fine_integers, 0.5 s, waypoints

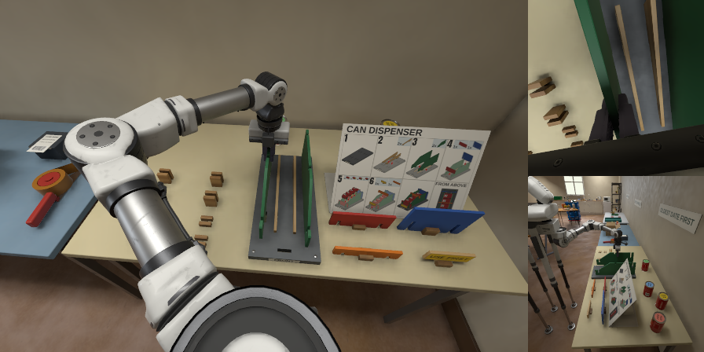R 757 -68 173, 0 0 -100, -20 -98 0, 9. Base. Head -5 48. Camera 249 -7 650, 67 -6 -74, -9 -100 0
75694,-6766,17293,31260,-3092,77,876,0,0,0,-890,8376

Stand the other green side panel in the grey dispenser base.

75677,-6965,16493,31278,-2777,-12,0,-20,14,3,-902,8377
